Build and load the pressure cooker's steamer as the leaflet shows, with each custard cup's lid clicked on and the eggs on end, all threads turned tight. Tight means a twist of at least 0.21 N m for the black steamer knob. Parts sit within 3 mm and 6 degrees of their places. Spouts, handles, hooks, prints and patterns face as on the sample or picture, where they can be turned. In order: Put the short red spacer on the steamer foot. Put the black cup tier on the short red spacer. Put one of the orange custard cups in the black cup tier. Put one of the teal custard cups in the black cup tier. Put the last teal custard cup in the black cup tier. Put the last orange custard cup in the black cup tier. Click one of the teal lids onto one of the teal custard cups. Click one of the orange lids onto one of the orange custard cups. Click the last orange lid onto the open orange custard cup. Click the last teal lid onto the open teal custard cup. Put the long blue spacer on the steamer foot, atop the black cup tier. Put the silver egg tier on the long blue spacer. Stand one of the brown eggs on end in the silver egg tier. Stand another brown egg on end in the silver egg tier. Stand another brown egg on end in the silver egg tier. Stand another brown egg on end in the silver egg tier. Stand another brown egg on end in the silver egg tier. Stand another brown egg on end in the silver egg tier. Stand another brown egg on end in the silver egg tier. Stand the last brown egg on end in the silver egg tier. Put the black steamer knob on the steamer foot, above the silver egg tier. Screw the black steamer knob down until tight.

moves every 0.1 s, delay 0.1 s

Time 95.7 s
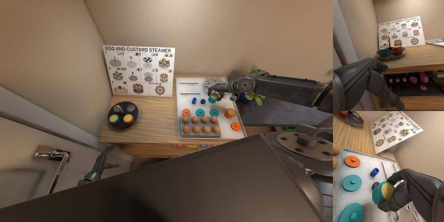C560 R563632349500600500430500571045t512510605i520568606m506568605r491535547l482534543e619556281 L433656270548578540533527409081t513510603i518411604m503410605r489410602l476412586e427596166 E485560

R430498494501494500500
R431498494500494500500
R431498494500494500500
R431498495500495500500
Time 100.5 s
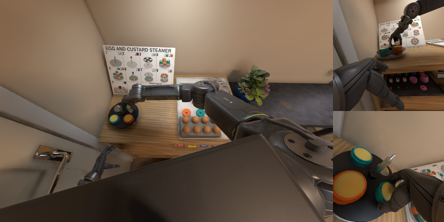C560 R444646340500600503410499544050t512508605i520570606m506570606r491534548l481534543e537586316 L433656270548578540533527409081t513510603i518411604m503410605r489410602l476412586e428596166 E485560

Rt500495500i500505500m500506500r500500501l501500501
Rt500493500i500507500m500508500r500499502l500500501
Rm500506500r500500505l501499504
Rr500500504l500499503
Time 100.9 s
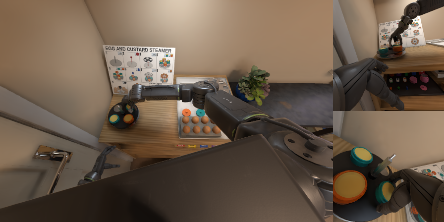C560 R444646340500600503410499544063t512502605i520577606m506578606r492534550l482534545e537586316 L433656270548578540533527409081t513510603i518411604m503410605r489410602l476412586e428596166 E485560

Rr500500502
Rr500500502l500500501
Rr500500503l500500501
Rr500500502
R501497499r500500502l500500501
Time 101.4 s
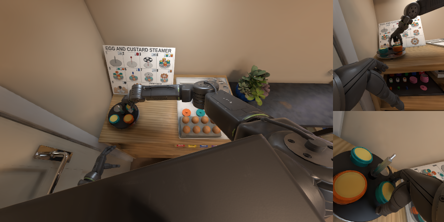C560 R444646340500600503410499544065t512501605i520577606m506578606r492534554l482533547e537586316 L433656270548578540533527409081t513510603i518411604m503410605r489410602l476412586e428596166 E485560

R501488499l501500501
R503477499t500497500i500503500m500502500l501500501
R513466499l500500501
R525460498500501500500l500500502
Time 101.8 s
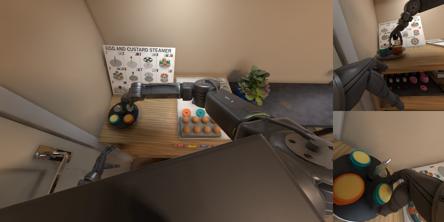C560 R445639340500600503410499544069t512498605i520580606m506580606r492534556l482533549e540583318 L433656270548578540533527409081t513510603i518411604m503410605r489410602l476412586e428596166 E485560

R543467497500502500500e544485510
R558481496499503500500e557489505
R567493496499503500500e564493499
R570499495499503500500e566495492
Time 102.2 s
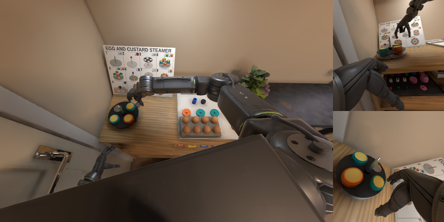C560 R465631339500600503412498547070t512498605i520580606m506580606r492534556l482533550e557579320 L433656270548578540533527409081t513510603i518411604m503410605r489410602l476412586e428596166 E485560

R570502495499503500500e565494487
R571502495499503499500
R571503495499504499500
R571503495
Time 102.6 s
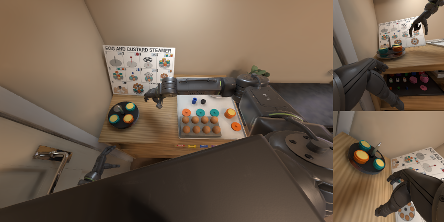C560 R486631338500600503414498550070t512498605i520580606m506580606r492534556l482533550e580577315 L433656270548578540533527409081t513510603i518411604m503410605r489410602l476412586e428596166 E485560

R570503495499503500500
R570503495499503500500
R570502495499504500500
R570502494499504499500
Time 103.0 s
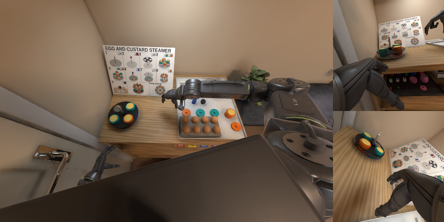C560 R510633336499600502416498554070t512498605i520580606m506580606r492534556l482533550e600571303 L433656270548578540533527409081t513510603i518411604m503410605r489410602l476412586e427596166 E485560

R569502494499503499500
R569502495499503499500
R569502496499503500500
R569502495499504500500
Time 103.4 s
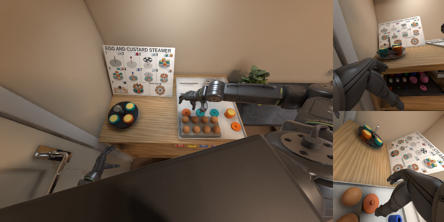C560 R534633335500600502418499557070t512498605i520580606m506580606r492534556l482533550e614561288 L433656270548578540533527409081t513510603i518411604m503410605r489410602l476412586e427596166 E485560

R569502495
R569502495499503500500
R568502496499503500500
R568502496500504499500
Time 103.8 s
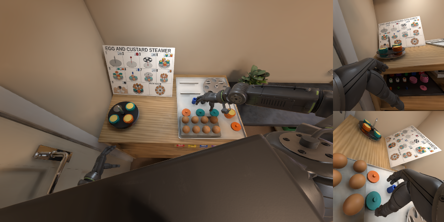C560 R558634333499600501420499560070t512498605i520580606m506580606r492534556l482533550e621552275 L433656270548578541533527409081t513510603i518411604m503410605r489410602l476412586e427596166 E485560

R568502496500504499500
R568502496e507486473
R564502496499503500500e506492476
R558503496e504498481
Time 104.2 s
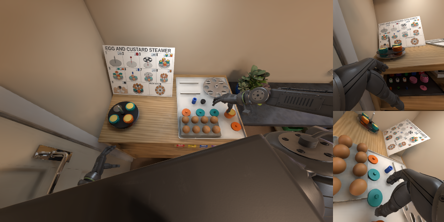C560 R585635332500600500423500564070t512498605i520580606m506580606r492534556l482533550e624546265 L433655270548578541533527409081t513510603i518411604m503410605r489410602l476412586e427596166 E485560

R546504497500502500500
R534507497500502500500
R521507498
R512507499
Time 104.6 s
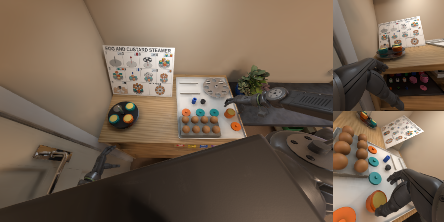C560 R596637331500600500425500566070t512498605i520580606m506580606r492534556l482533550e624546262 L433656270548578541533527409081t513510603i518411604m503410605r489410602l476412586e427596166 E485560

hold
R501502500
hold
hold
hold
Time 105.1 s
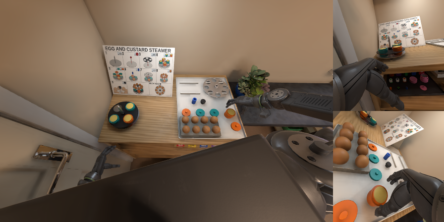C560 R598638331500600500425500566070t512498605i520580606m506580606r492534556l482533550e624547262 L433656270548578541533527409081t513510603i518411604m503410605r489410602l476412586e427596166 E485560

hold
hold
R497500500
hold
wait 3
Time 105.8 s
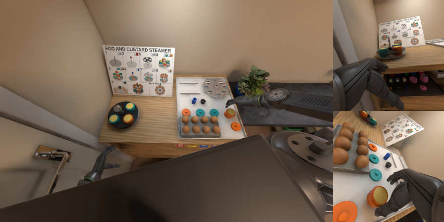C560 R597639331500600500425500566070t512498605i520580606m506580606r492534556l482533550e624547262 L433656270548578541533527409081t513510603i518411604m503410605r489410602l476412586e427596166 E485560

R499507500
R500515499
R500520499
R500520500t500502500i500499500m500498500
R499515500t500504500i500497500m500496500
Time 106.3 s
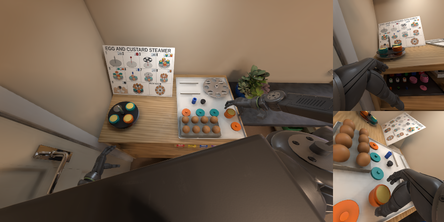C560 R597644331500600500425500566070t512498605i520580606m506580606r492534556l482533550e624549266 L433656270548578541533527409081t513510603i518411604m503410605r489410602l476412586e427596166 E485560

R500510500t500504500i500497500m500496500
R500505499t500504500i500497500m500495500
Rt500504500i500497500m500495500
R499500499t500504500i500497500m500495500
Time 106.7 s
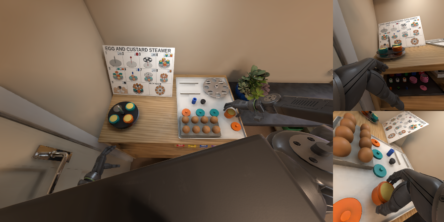C560 R597647331500600500425500566059t512503605i520576606m506574606r492534556l482533550e623550267 L433656270548578540533527409081t513510603i518411604m503410605r489410602l476412586e427596166 E485560

Rt500504500i500497500m500495500
Rt500504500i500497500m500495500
Rt500504500i500497500m500495500
Rt500504500i500496500m500500499
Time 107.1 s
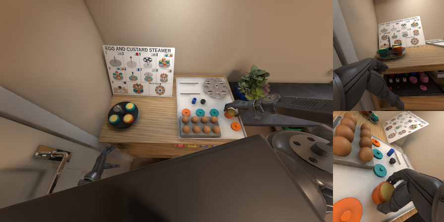C560 R597648331500600500425500566052t512507605i520573606m506569606r492534556l482533550e623550267 L433656270548578540533527409081t513510603i518411604m503410605r489410602l476412586e427596166 E485560

Rt500499500i500496500
Ri500496500
Rt500502500i499500500m500498500
Rt501508500i499499500m500496500r500500499l500500499
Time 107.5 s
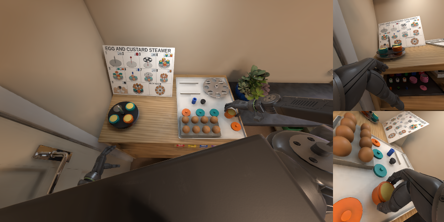C560 R597648331500600500425500566051t512506605i520569606m506570605r492534556l482533550e623550267 L433656270548578541533527409081t513510603i518411604m503410605r489410602l476412586e427596166 E485560

R499498500t501513499i499496499m500494499r500500497l501500498
R500489500i500495499
R497479500t500512499i500493500m500492499l501500498
R485470500500499500500t500512499i500493500r500500498l500500498
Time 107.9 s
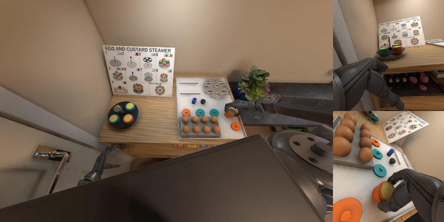C560 R597646331500600500425500566047t513510605i520569605m506569605r492534553l483533548e624549265 L433656270548578540533527409081t513510603i518411604m503410605r489410602l476412586e427596166 E485560

R470466500500498500500r500500498l500500498
R453471502500497500500r500500498l500500498
R443478503500497500500
R435484504500496500500r500500498l500501498
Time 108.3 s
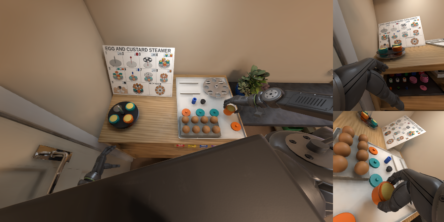C560 R586635332500600500423500564046t513510605i520568605m506568605r492533551l482533546e624546265 L433656270548578541533527409081t513510603i518411604m503410605r489410602l476412586e427596166 E485560

R434486503500496500500
R433486503501496500500
R433486503501497500500r500501498l500501498
R433486503501497501500
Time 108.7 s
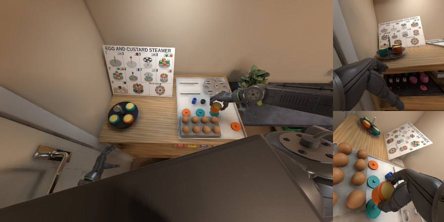C560 R564631333501600500420501560046t513510605i520568605m506568605r492533549l482534544e622549272 L433656270548578540533527409081t513510603i518411604m503410605r489410602l476412586e427596166 E485560

R434486503500497501500
R434486503500497501500
R434486503500497500500t500512499r500501499e478523541
R434487503501497500500e473521544
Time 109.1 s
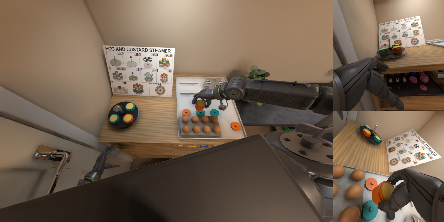C560 R540626334500600500418500557046t513510605i520568605m506568605r492534548l482535543e617557285 L433656270548578540533527409081t513510603i518411604m503410605r489410602l476412586e427596166 E485560

R434486503501496500500
R434486502500496500500
R434486502500496501500
R434486502500496501500
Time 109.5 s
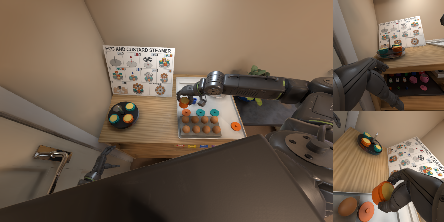C560 R517622335501600500415501553046t512510605i520568605m506568605r492535547l482535543e604565301 L433656270548578540533527409081t513510603i518411604m503410605r489410602l476412586e427596166 E485560

R434486502501496501500
R434486502501496500500
R434486502e443507535
R434486502500497500500e441503531
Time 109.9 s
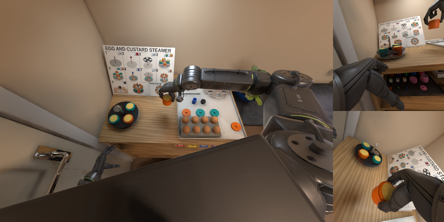C560 R494617336501600500413501549045t512510605i520568605m506568605r492535547l482535543e586570314 L433656270548578540533527409081t513510603i518411604m503410605r489410602l476412586e427596166 E485560

R435486502500496501500e440501526
R435486502500496501500e439500521
R435486502501496501500e438498517
R435486502501496501500
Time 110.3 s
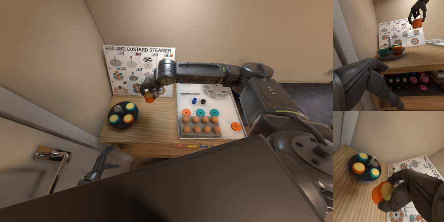C560 R471613337501600499411501545045t512510605i520568605m506568605r492535547l482535543e564569323 L433656270548578540533527409081t513510603i518411604m503410605r489410602l476412586e427595166 E485560

R435486502501496501500
R435488502501496501500
R435490502501496501500
R435496502501496501500
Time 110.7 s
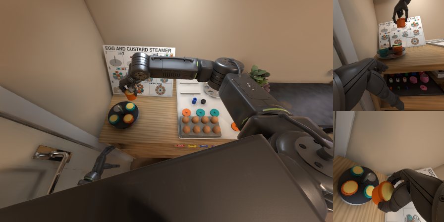C560 R445608338501600500408501540045t512510605i520568605m506568605r492535547l482535543e542568324 L433655270548578540533527409081t513510603i518411604m503410605r489410602l476412586e427595165 E485560

R437505502500497501500
R447522502500497501500e445503483
R459538502e455505482
R477548502501499501500e471510485
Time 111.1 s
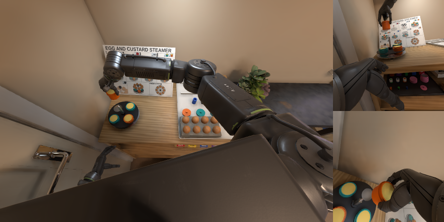C560 R425614339501600499407501536045t512510605i520568605m506568605r492535547l482535543e521568319 L433656270548578540533527409081t513510603i518411604m503410605r489410602l476412586e428595166 E485560

R491550502e484516487
R500543501
R503534501
R503523500
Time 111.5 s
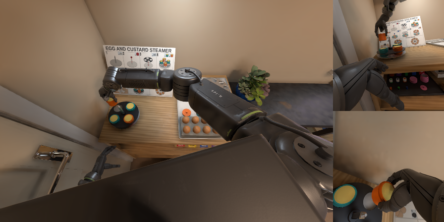C560 R422629339500600499407500536045t512510605i520568605m506568605r492535547l482535543e517574315 L433656270548578540533527409081t513510603i518411604m503410605r489410602l476412586e428596166 E485560

R502514500
R501507500
hold
R502500499
